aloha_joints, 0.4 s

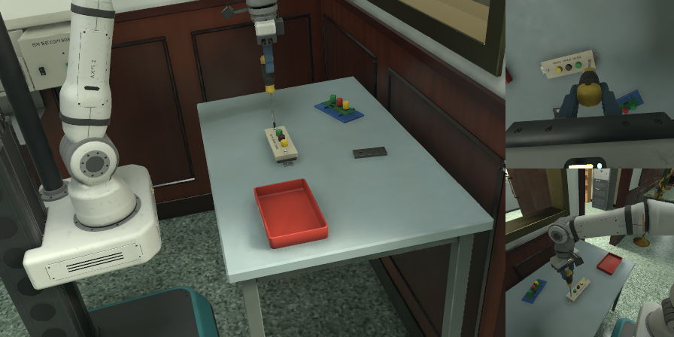R joints -14 13 95 0 71 27, 536 122 968, 1 0 -100, 22 97 0, 31. Torso joints 320. Base. Camera 240 -1089 1414, 15 84 -51, 96 -24 -12
[-0.252, 0.224, 1.664, -0.003, 1.245, 0.477, 0.28, 0.320, 0.000, 0.000, 0.000]

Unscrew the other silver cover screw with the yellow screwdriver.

[-0.246, 0.214, 1.678, 0.001, 1.238, 1.409, 0.20, 0.320, 0.000, 0.000, 0.000]
